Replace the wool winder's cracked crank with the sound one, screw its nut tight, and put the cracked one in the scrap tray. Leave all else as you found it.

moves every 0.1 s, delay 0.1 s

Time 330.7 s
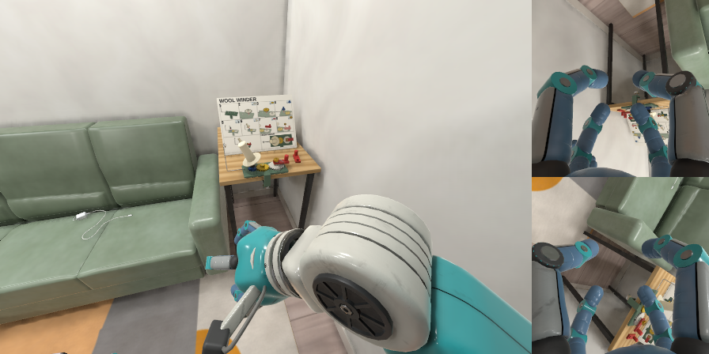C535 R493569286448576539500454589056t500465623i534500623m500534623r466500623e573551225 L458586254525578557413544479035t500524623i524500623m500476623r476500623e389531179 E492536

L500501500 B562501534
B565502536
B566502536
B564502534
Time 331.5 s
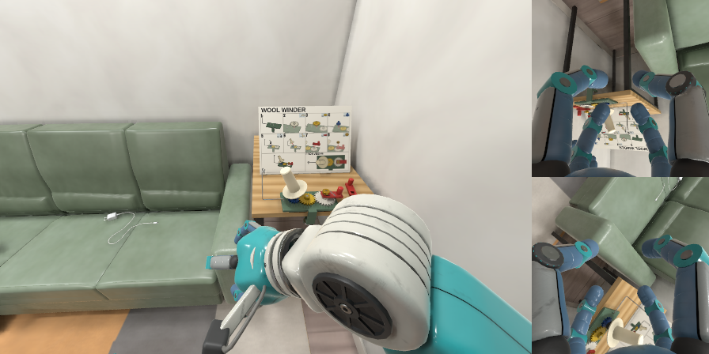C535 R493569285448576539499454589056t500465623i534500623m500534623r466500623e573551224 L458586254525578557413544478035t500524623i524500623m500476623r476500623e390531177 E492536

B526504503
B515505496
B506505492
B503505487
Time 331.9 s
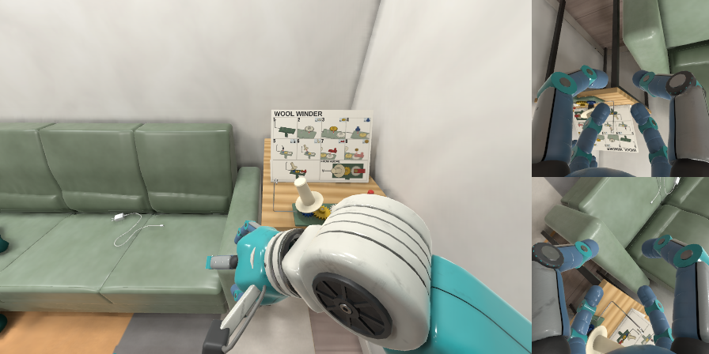C535 R493569285448576539499455589056t500465623i534500623m500534623r466500623e573551221 L458586254525578557413544478035t500524623i524500623m500476623r476500623e389531177 E492536

B504505482
B507505474
B509505465
B512504454
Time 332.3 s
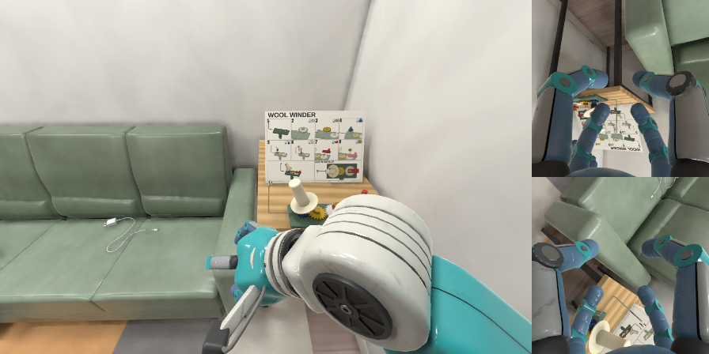C535 R493569285448576539500454589056t500465623i534500623m500534623r466500623e573551221 L458586254525578557413544479035t500524623i524500623m500476623r476500623e389531179 E492536

R501501499 L500501500 B515504446
B517503437
B519503428
R500501500 B522502420
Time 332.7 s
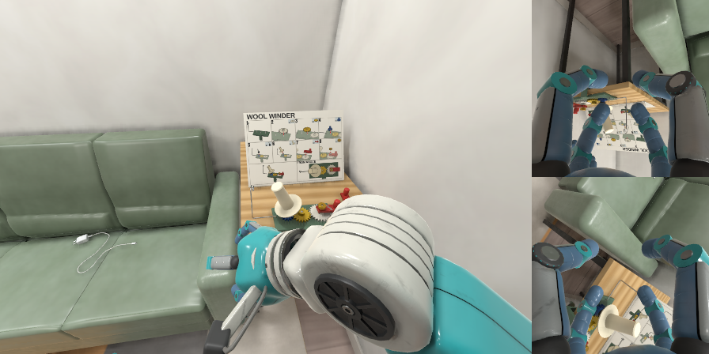C535 R493569285448576539500454589056t500465623i534500623m500534623r466500623e573551221 L458586254525578557413544479035t500524623i524500623m500476623r476500623e389531180 E492536

L500501500 B524500414
L501501502500501500500 B525500408
R501501501500501500500 B525500404
B527498403
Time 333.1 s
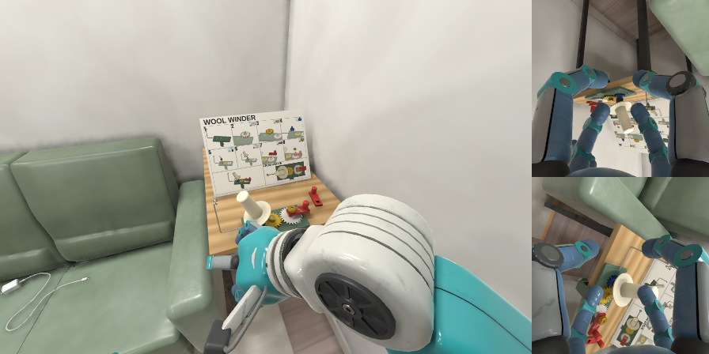C535 R493569285448576539500454589056t500465623i534500623m500534623r466500623e573551220 L458586254526578557413544479035t500524623i524500623m500476623r476500623e388531182 E492536

B528496404
L502501501 B529495405
B529496405
B529494409
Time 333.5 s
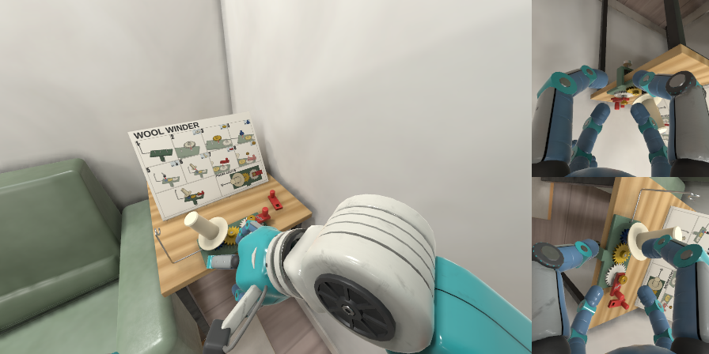C535 R493569285449576539500454589056t500465623i534500623m500534623r466500623e573551220 L458586254526578557413544479035t500524623i524500623m500476623r476500623e388531183 E492536

B528492417
B528491424
B526492430
B525490441
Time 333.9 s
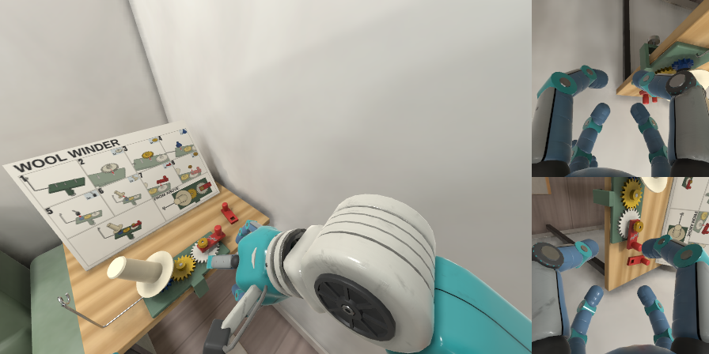C535 R493569285449576539500454589056t500465623i534500623m500534623r466500623e573551220 L458586254526578557413544479035t500524623i524500623m500476623r476500623e388531182 E492536

B523489451
B521488454
B520487459
B518486467
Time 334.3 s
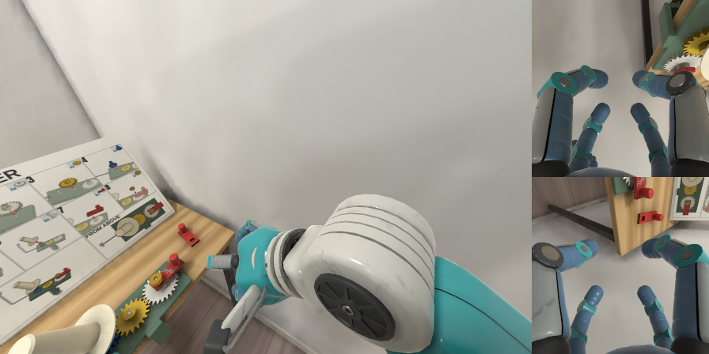C535 R493569285449576539500454589056t500465623i534500623m500534623r466500623e573551221 L458586254526578557413544479035t500524623i524500623m500476623r476500623e388531180 E492536

R500501500500499500500 L500501500500499500500 B515486472
R500501500 B512485478
L500501498 B510484487
R499501499 B507484495
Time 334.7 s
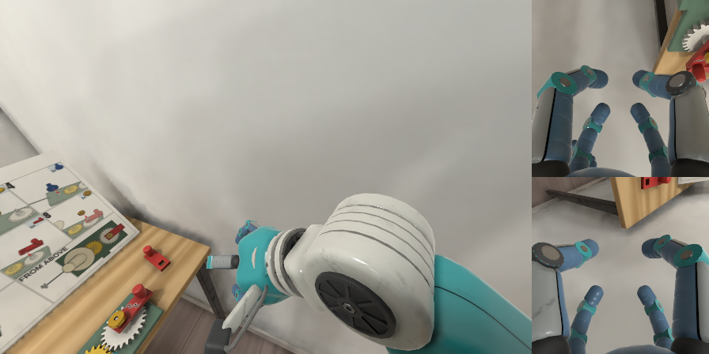C535 R493569286448576539499454589056t500465623i534500623m500534623r466500623e573551222 L458586254525578557413544479035t500524623i524500623m500476623r476500623e389531178 E492536

B503483501
L500501499
hold
hold
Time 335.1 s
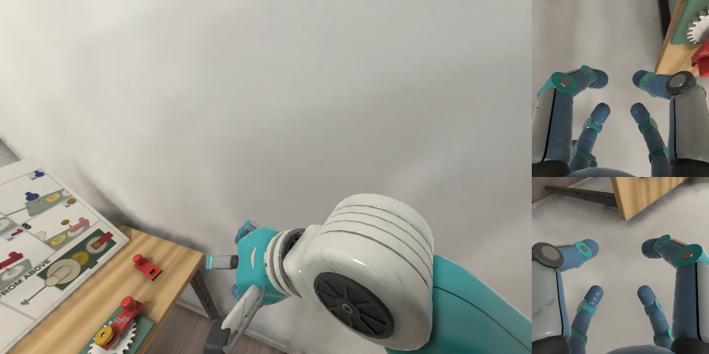C535 R493569285448576539499454589056t500465623i534500623m500534623r466500623e573551221 L458586254525578557413544479035t500524623i524500623m500476623r476500623e390531176 E492536

hold
hold
B500500500 E505501
E523507
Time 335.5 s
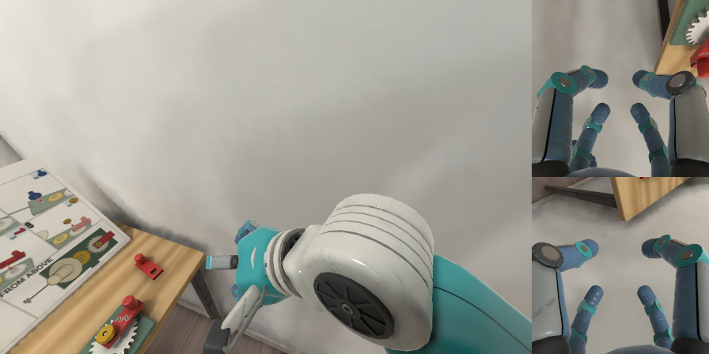C535 R493569285448576539499454589056t500465623i534500623m500534623r466500623e573551222 L458586254525578557413544479035t500524623i524500623m500476623r476500623e390531177 E492536

E553516
E588526
E617535
R501501500 L501501500 E636540
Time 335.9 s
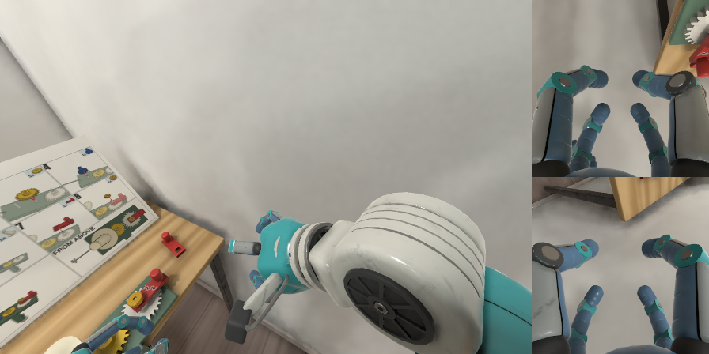C539 R508567287460576550521454586056t500465623i534500623m500534623r466500623e570550205 L466584265539578549410544501035t500524623i524500623m500476623r476500623e381530207 E506540

E642542
E635540
E615534
E583525
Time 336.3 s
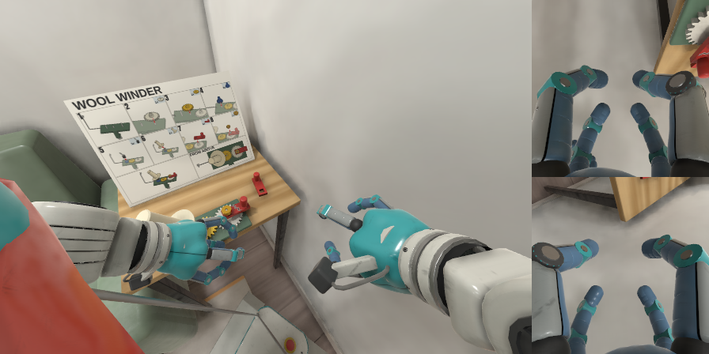C550 R541563276495576564566454559056t500465623i534500623m500534623r466500623e546546173 L494581282560578519426544551035t500524623i524500623m500476623r476500623e391526282 E541550

E548514
hold
hold
hold
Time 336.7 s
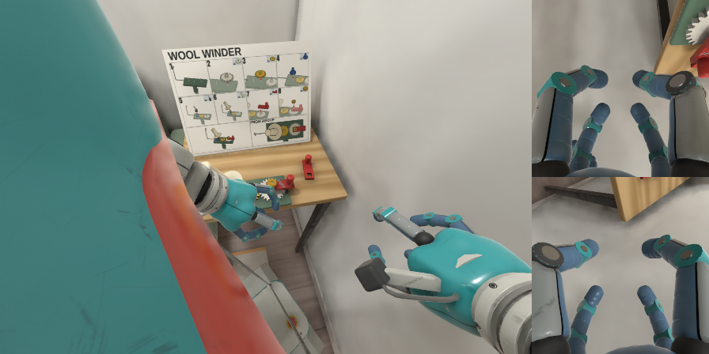C553 R550562268509576564578454543056t500465623i534500623m500534623r466500623e532544166 L506579283563578505439544566035t500524623i524500623m500476623r476500623e405525306 E553554

hold
R499501500 L499501500
hold
L500500503502502502500
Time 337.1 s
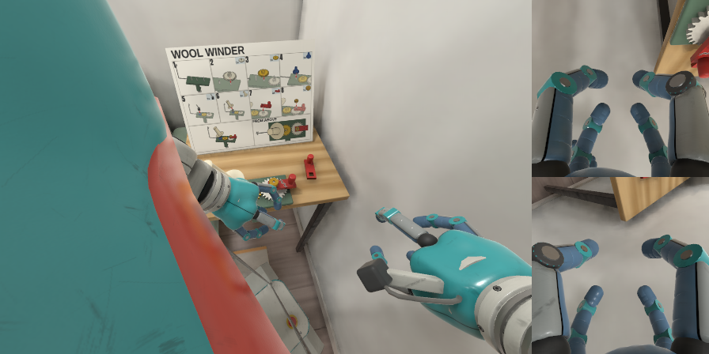C553 R550562267510576564578454543056t500465623i534500623m500534623r466500623e532544166 L506579283563578505440544566035t500524623i524500623m500476623r476500623e405525307 E554554

L502498511506509507500
L504496520510518511500
L504495527513524515500
R500501501 L505496530514528518500
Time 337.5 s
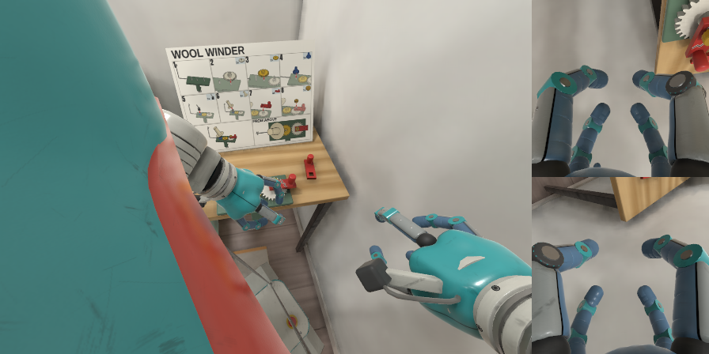C553 R550562267510576564578454543056t500465623i534500623m500534623r466500623e532544166 L507578289554584503449529581035t500524623i524500623m500476623r476500623e415521322 E554554

L505498532513530519500
L505500532511531518500
L505503531509532518500
L505507531506532518500
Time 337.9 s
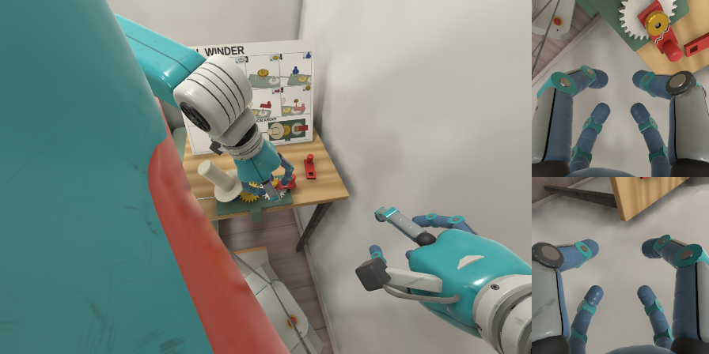C553 R550562268510576564578454543056t500465623i534500623m500534623r466500623e532544166 L508577303530595502487502599035t500524623i524500623m500476623r476500623e434511342 E554554

L505514530504532518500
L504519528503530516500
L503519521501524512500
L502514514500516508500
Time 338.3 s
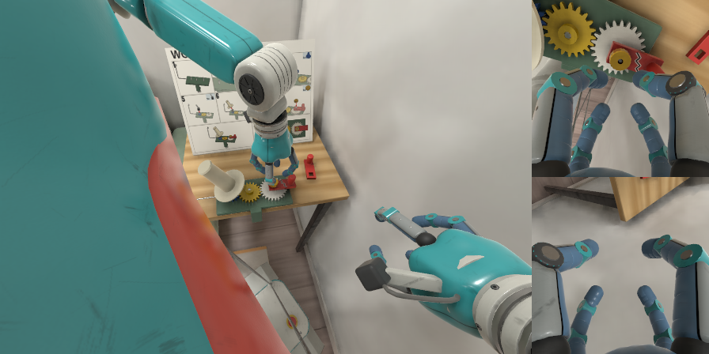C553 R550562268510576564578454543056t500465623i534500623m500534623r466500623e532544166 L509583316505600500532498595035t500524623i524500623m500476623r476500623e447504348 E554554

L501507506
L499503501500502501500
hold
L500501500
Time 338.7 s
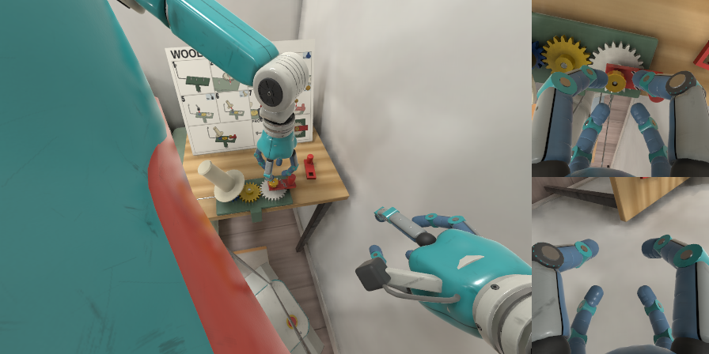C553 R550562268510576564578454543056t500465623i534500623m500534623r466500623e532544166 L510586319500600500542500591035t500524623i524500623m500476623r476500623e450504348 E554554

L500504499
L499514494
L498523491
L499523494
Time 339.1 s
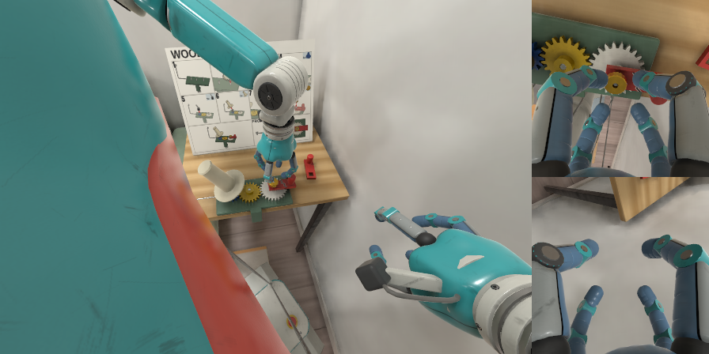C553 R550562268510576564578454543056t500465623i534500623m500534623r466500623e532544166 L509590317500600500542500591035t500524623i524500623m500476623r476500623e450507346 E554554

L499518498
L499510500
hold
hold
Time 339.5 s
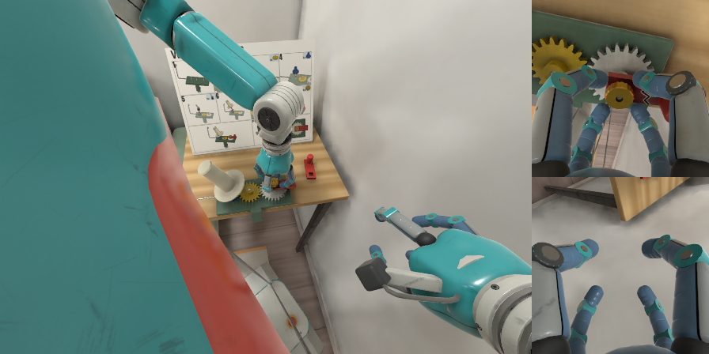C553 R550562268510576564578454543056t500465623i534500623m500534623r466500623e532544166 L509596316500600500542500591035t500524623i524500623m500476623r476500623e451510345 E554554

hold
hold
Lt500494500i494500500m500506500r506500500
Lm500505499r505500499
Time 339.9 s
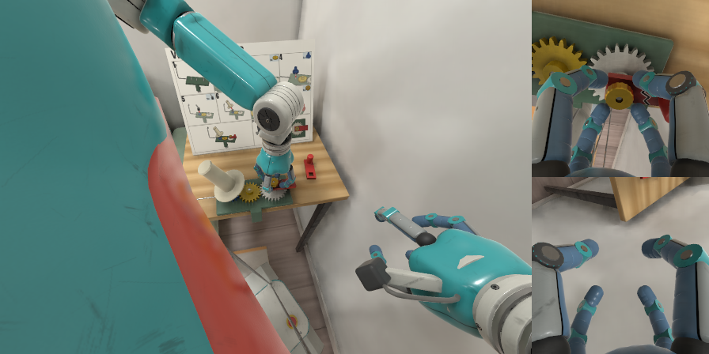C553 R550562268510576564578454543056t500465623i534500623m500534623r466500623e532544166 L509596316500600500542500591035t500524623i524500623m500476623r476500623e451510345 E554554

Lt500487494i482500492m500519491r519500491
Lt500496500i496500500m500504500r504500500
Lt500498499i497500499m500503499r503500499
Lt500484491i476500486m500524486r524500486
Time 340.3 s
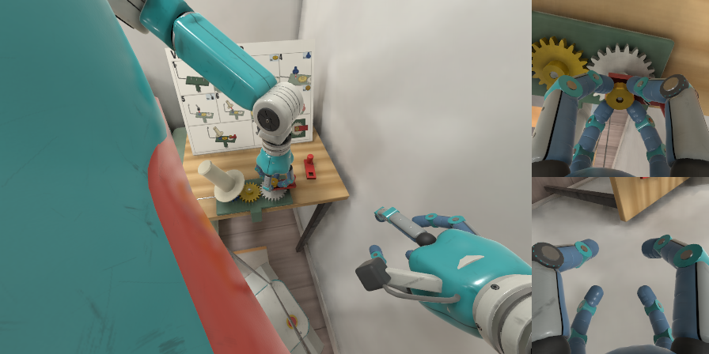C553 R550562268510576564578454543056t500465623i534500623m500534623r466500623e532544166 L509596316500600500542500591024t500518623i518500623m500481623r481500623e451510345 E554554

Lt500471478i460500466m500540466r539500466
Lt500466471i457500454m500544454r544500454
L500500499500493500500t500468473i458500456r543500456
L500500499500472500500t500470474
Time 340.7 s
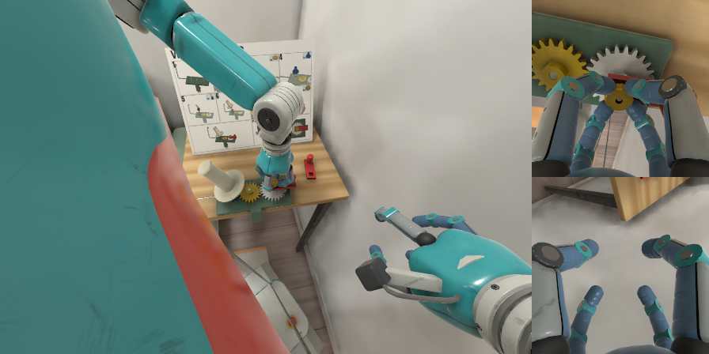C553 R550562268510576564578454543056t500465623i534500623m500534623r466500623e532544166 L509596316500600500541500591019t500514621i516500621m500481622r484500621e450510345 E554554

L500500499501453500500t500470475e486515488
L501500498501445500500i459500458m500544455
L501500499501444500500
L502500499500444500500
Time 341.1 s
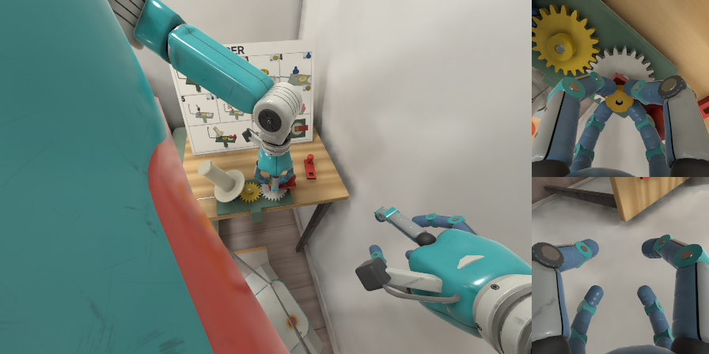C553 R550562268510576564578454543056t500465623i534500623m500534623r466500623e532544166 L509596316499600500476500597019t500514620i515500621m500481622r483500621e445517339 E554554

L502500499501444500500
L502500500501444500500
L502500500501444500500
L502500500501444500500i459499457m500545454r542499457
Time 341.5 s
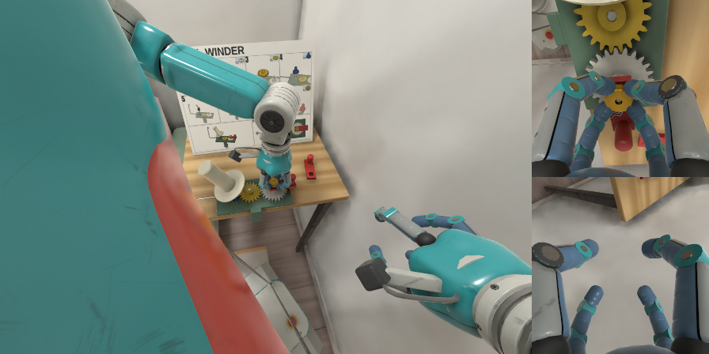C553 R550562268510576564578454543056t500465623i534500623m500534623r466500623e532544166 L509596316499600500412500547019t500514620i516500621m500481622r484500621e440524331 E554554

L502500501501443500500
L502500502501443500500
L502500502501444500500
L501500503501444500500t500471476i458499457r542499456
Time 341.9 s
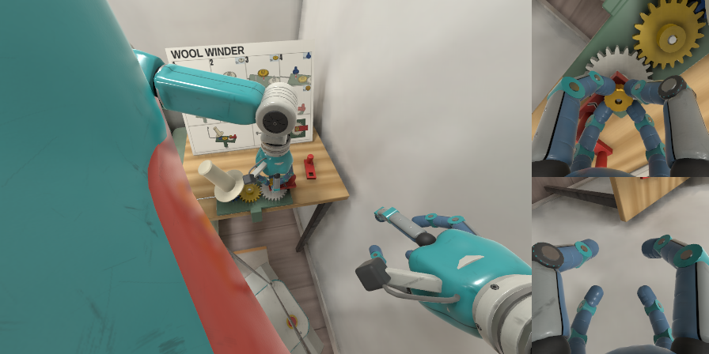C553 R550562268510576564578454543056t500465623i534500623m500534623r466500623e532544166 L509596316500600499406499466019t500514620i516500621m500481622r484500621e437532320 E554554

L501500503501444500500i458499457r542499456
L501500504501444501500i458499457m500544453r542499456
L500501504501444501500i458499457r542499456
L499501504501443501500i458498457r542498456
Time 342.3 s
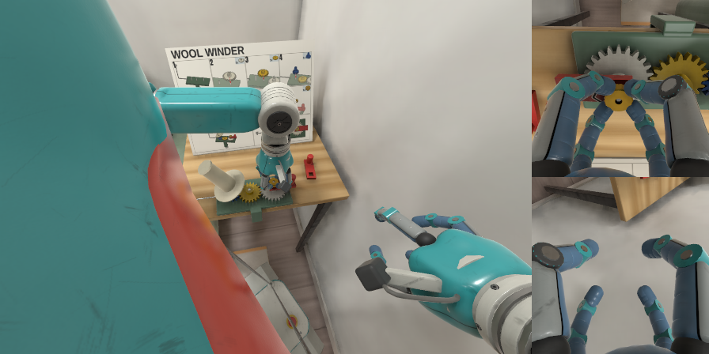C553 R550562268510576564578454543056t500465623i534500623m500534623r466500623e532544167 L509596315500600499461499408019t500514620i516500621m500481622r484500621e437539305 E554554

L499501504501443501500i458498457m499544455r542498456
L498501504501444501500i458498457r542498456
L497501504502444501500i459498457r542498456
L497501504501443501500t500471477i459498457m499544454r542498456
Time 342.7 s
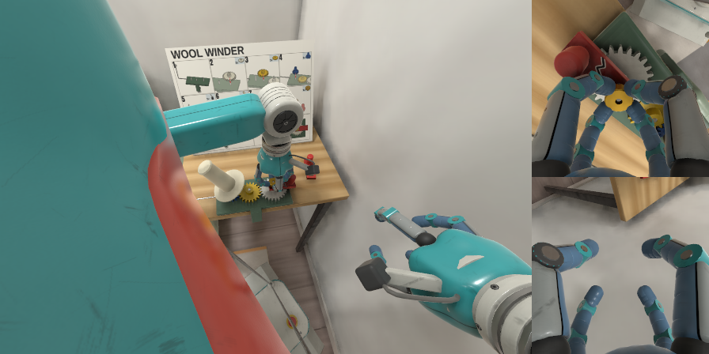C553 R550562268510576564578454543056t500465623i534500623m500534623r466500623e532544167 L510596315501600499542499409019t500514620i516500621m500481622r484500621e441543289 E554554

L496501504501443501500i458498457r542498456e515504466
L495501503501444501500i459498457r542498456e517502467
L495502503501451501500i459498457m499544453r542498456e517500470
L495502502501471501500i459498457r542498456e510499483
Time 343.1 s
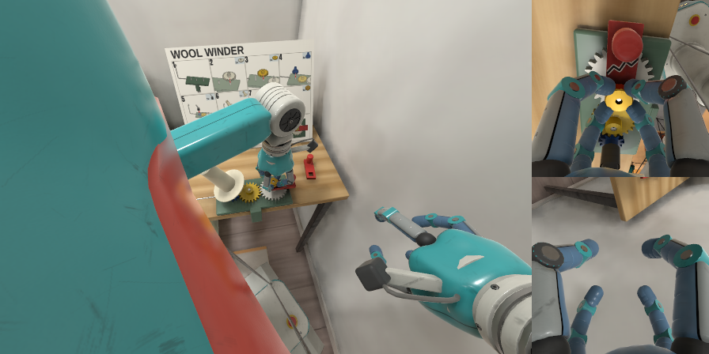C553 R550562268510576564578454543056t500465623i534500623m500534623r466500623e532544166 L510595316501600499595499469019t500514621i516500621m500482622r483500621e449544274 E554554

Li459498458r542498456
Li459498457m499544453r542498456
Li459498458m499544453r542498456
Lt500479487i468498476m499535474r533498475
L495500502t500495498i491499496m500510496r510499496
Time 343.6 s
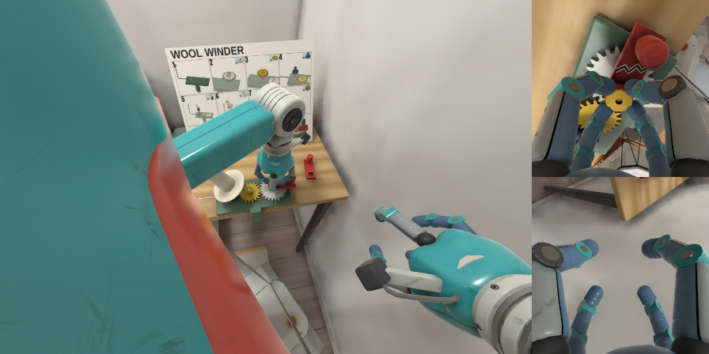C553 R550562268510576564578454543056t500465623i534500623m500534623r466500623e532544166 L510595316501600500599499484019t500514621i516500621m500482622r483500621e450544273 E554554

L495499502t500501500i501500500m500499500r499500500
L496497502t500501499i502500500m500498500r499500500
L496495501500506501500t500501499i502500499m500496500r498500499
L498496501500526500500
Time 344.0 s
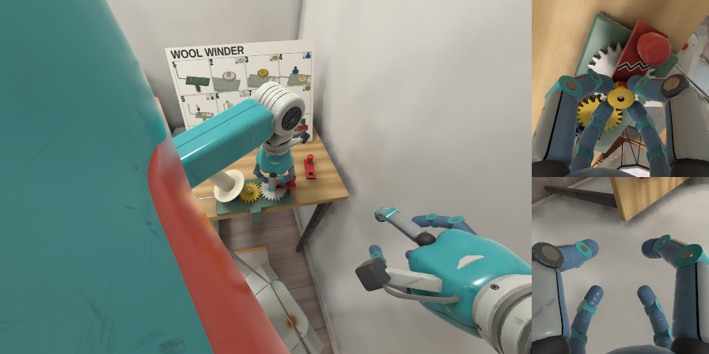C553 R550562268510576564578454543056t500465623i534500623m500534623r466500623e532544166 L510594316500600500599500483026t500520622i518500622m500481622r480500622e449544274 E554554

L499498501500544500500t500498498m500499500
L500500501499551500500e480499535
L500500500499552500500
L500500500499552500500t500502501i502500501m500499501r499500501
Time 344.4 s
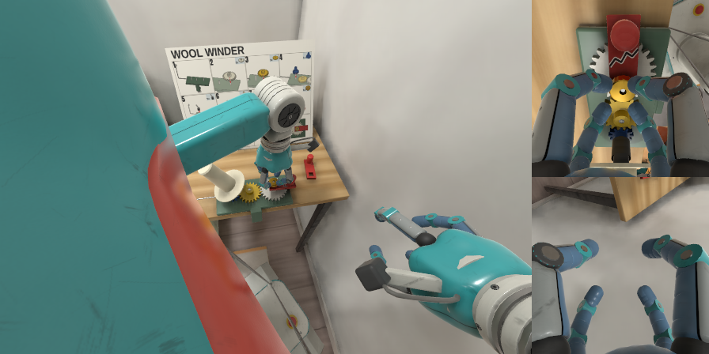C553 R550562268510576564578454543056t500465623i534500623m500534623r466500623e532544166 L509593316500600500569500428026t500518620i519500621m500479622r480500621e442544287 E554554

L501499500499552500500t500504502i504500501m500498501r498500501
L501500500499552499500t500505502r497500501e489490538
L500501500499552499500i503500501m500498500r497500501
L500501500499552500500i502500501
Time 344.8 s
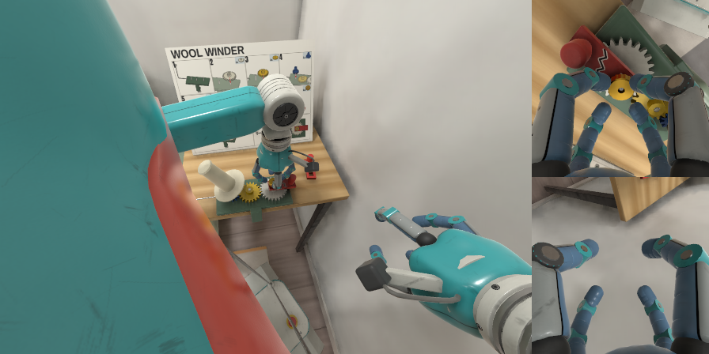C553 R550562268510576564578454543056t500465623i534500623m500534623r466500623e532544166 L509593316500600500497500400031t500522622i522500622m500477623r478500622e437540303 E554554

L500501500499552500500t500502501m500499500
L500501500499552500500
L500500500500552499500
L501500500500552499500i501500500
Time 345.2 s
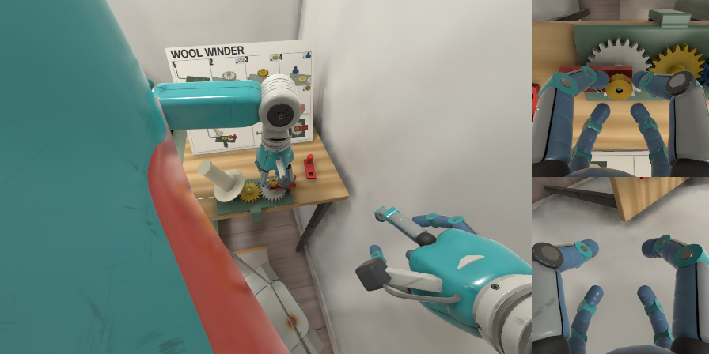C553 R550562268510576564578454543056t500465623i534500623m500534623r466500623e532544166 L509593316500600500427500432035t500524623i523500623m500476623r476500623e436533317 E554554

L501501499499552500500
L500501499499552500500
L500501500499552500500
L500500500500552500500
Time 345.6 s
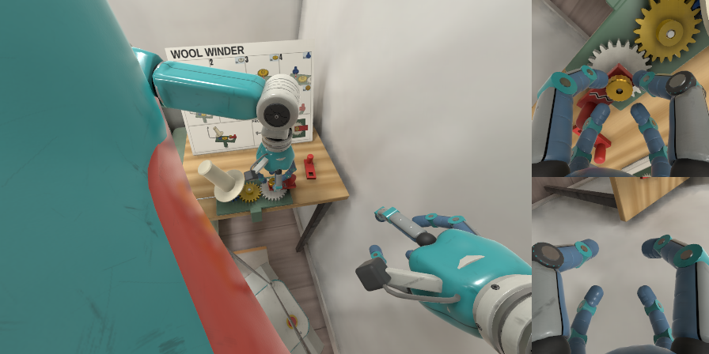C553 R550562268510576564578454543056t500465623i534500623m500534623r466500623e532544166 L509593316500600500400500504035t500524623i524500623m500476623r476500623e438526328 E554554

L500500500500552500500
L500501500499552500500
L500501500499552500500
L500501500499552499500
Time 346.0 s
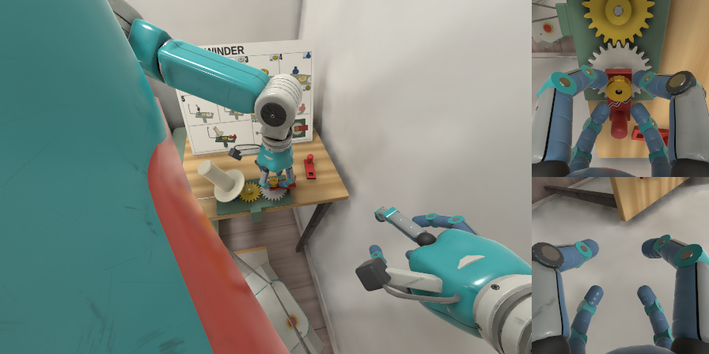C553 R550562268510576564578454543056t500465623i534500623m500534623r466500623e532544166 L509593316499600500432499573035t500524623i524500623m500476623r476500623e443519337 E554554

L501501499499552499500
L500500499500552500500
L500500500500552500500
L500501500500552500500
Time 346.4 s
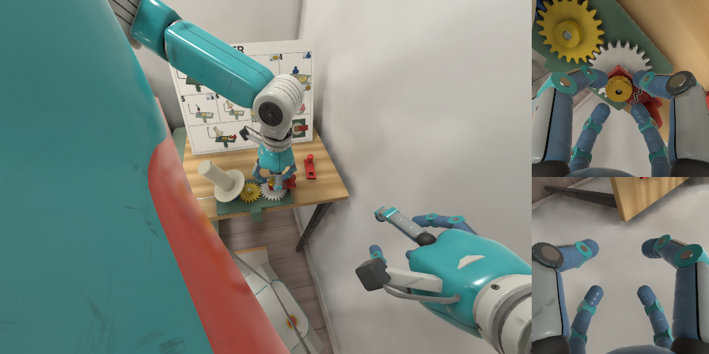C553 R550562268510576564578454543056t500465623i534500623m500534623r466500623e532544166 L509593316500600501504499600035t500524623i524500623m500476623r476500623e448512343 E554554

L500501500500552499500
L500501499499552500500
L500501499499552500500
L500501500500552499500
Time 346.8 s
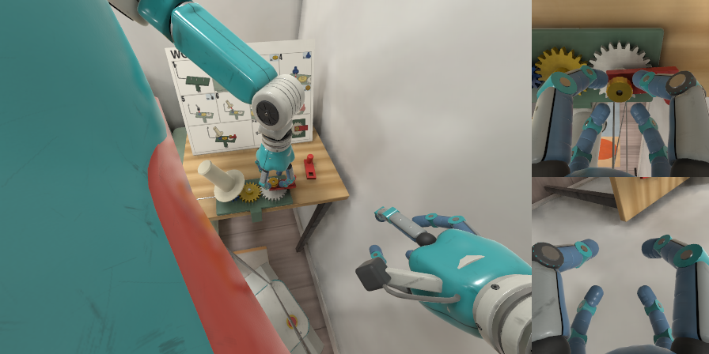C553 R550562268510576564578454543056t500465623i534500623m500534623r466500623e532544166 L509593316500600500574500568035t500524623i524500623m500476623r476500623e454505348 E554554

L500502500500553499500
L500502500500552500500
L500502499500552500500
L500502499499552500500
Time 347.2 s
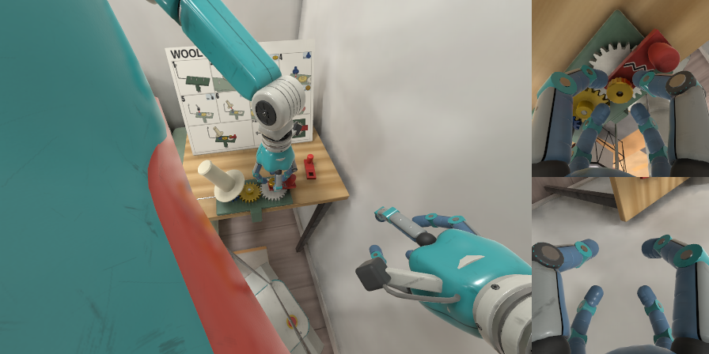C553 R550562268510576564578454543056t500465623i534500623m500534623r466500623e532544166 L509593316500600500600500496035t500524623i524500623m500476623r476500623e460499351 E554554

L500503499499546500500
L502505499500526500500e516490502
L502506498500508500500e513494500
L501504499
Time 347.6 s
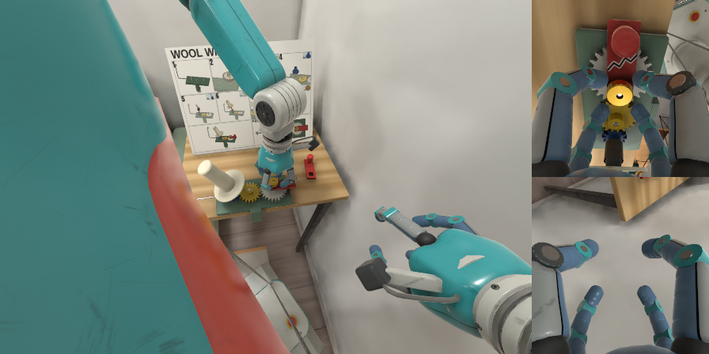C553 R550562268510576564578454543056t500465623i534500623m500534623r466500623e532544166 L510595316500600500584500446035t500524623i524500623m500476623r476500623e467496351 E554554

L500503500500500500500
hold
hold
hold
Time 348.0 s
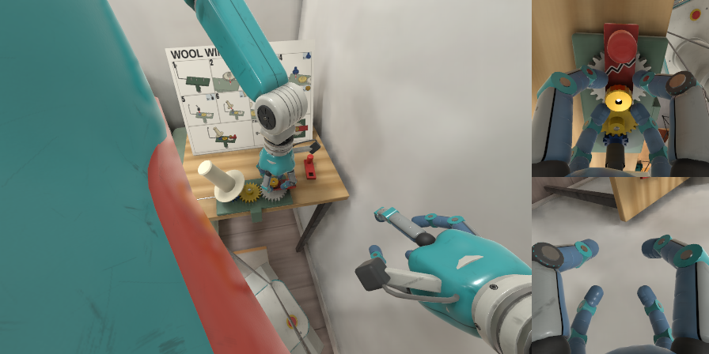C553 R550562268510576564578454543056t500465623i534500623m500534623r466500623e532544166 L510596316500600500584500445035t500524623i524500623m500476623r476500623e467496351 E554554

L498501500t500498500i499500500m500501500r501500500
L497502501t500490500i490500500m500509500r509500500e502495502
L497502501t500495498i493500498m500507498r507500498e503495502
L499501500500496500500t500482491i475500487m500525487r525500487e502495502
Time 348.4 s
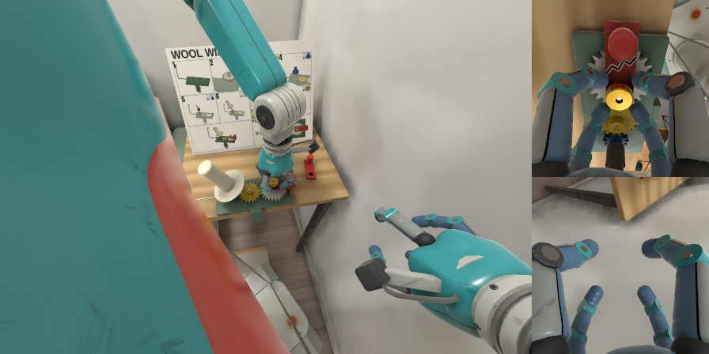C553 R550562268510576564578454543056t500465623i534500623m500534623r466500623e532544166 L509596316500600500584500445027t500519623i521500623m500479623r479500623e468495352 E554554

L500501500500478500500t500499500i499500500m500499500r499500500e495500501
L500501500500459500500t500485493i480500490m500520490r521500489
L500500500500450500500t500473482i464500473m500536472r537500472
L499501500501448500500t500469476i459500463m500542462r542500462e478516496
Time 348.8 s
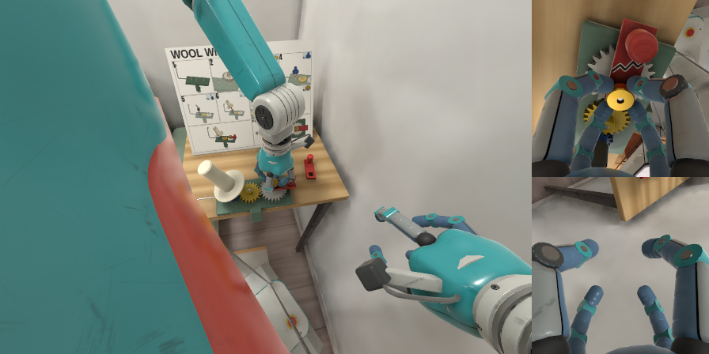C553 R550562268510576564578454543056t500465623i534500623m500534623r466500623e532544166 L509596316500600500599500484021t500516622i517500622m500482622r482500622e464498351 E554554

L500500500501448501500t500474482i465500472m500536472r536500472
L499500500500447501500t500475483i466500474m500535473r535500473
L500500500500447500500
L500500500501448500500
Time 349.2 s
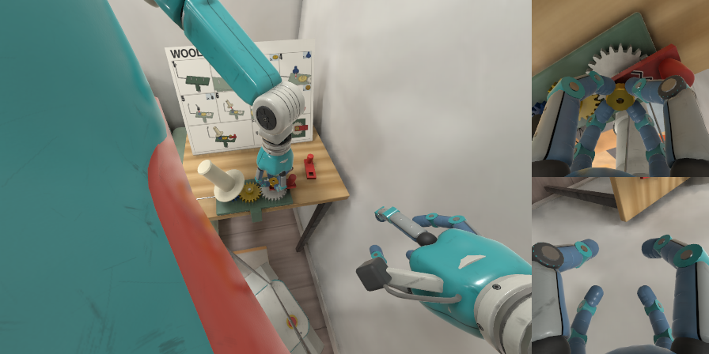C553 R550562268510576564578454543056t500465623i534500623m500534623r466500623e532544166 L509596316500600500580500559020t500516622i516500622m500483622r483500622e456504348 E554554

L500500500501448500500
L500500500500448500500
L500500500500448500500
L500500501500448501500
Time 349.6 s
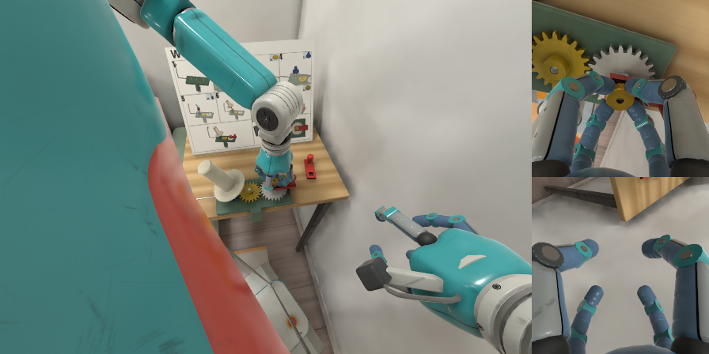C553 R550562268510576564578454543056t500465623i534500623m500534623r466500623e532544166 L509596316500600500515500599020t500516622i516500622m500483622r483500622e450511344 E554554

L500500501500448501500t500473481i464500470m500537470r537500470
L500500501501447500500t500472479i462500467m500539467r538500467
L500500501501447500500t500469475i460500461m500541461r541500461
L500500501501448500500t500467472i458500456m500543456r543500456
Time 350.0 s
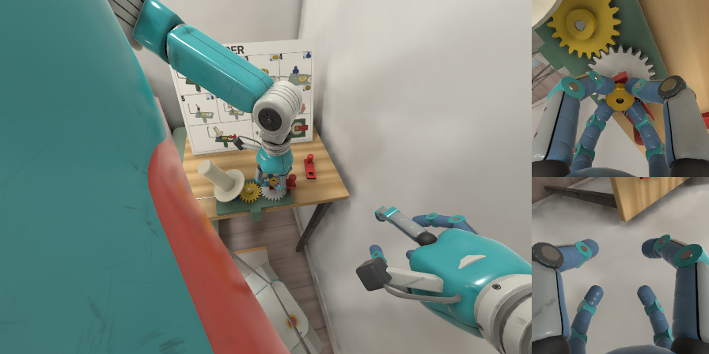C553 R550562268510576564578454543056t500465623i534500623m500534623r466500623e532544167 L509595316500600500441500580019t500515622i516500622m500483622r483500622e444517339 E554554

L500500502501448500500e487516482
L500500502500448500500
L500500502500447500500
L500500502501447501500
